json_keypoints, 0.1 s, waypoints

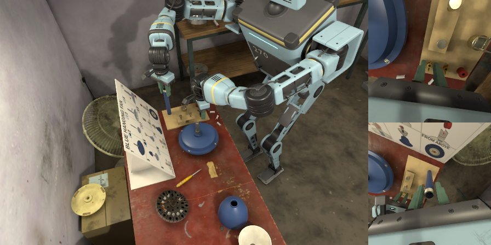R 577 -192 917, 0 0 -100, 29 -96 0, 30. L 454 -67 783, 0 0 -100, -31 -95 0, 20. Camera 958 695 1733, -31 -60 -74, -83 54 -9
{"right": {"points": [576.8, -191.5, 1036.8, 569.5, -167.5, 916.8, 584.1, -215.7, 916.8]}, "left": {"points": [454.1, -67.4, 903.2, 448.2, -86.1, 783.1, 460.4, -48.1, 783.3]}}

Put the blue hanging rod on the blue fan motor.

{"right": {"points": [576.8, -191.6, 1036.8, 573.8, -182.0, 916.8, 579.6, -201.2, 916.8]}, "left": {"points": [454.1, -67.5, 903.4, 451.0, -76.8, 783.4, 457.4, -57.4, 783.5]}}
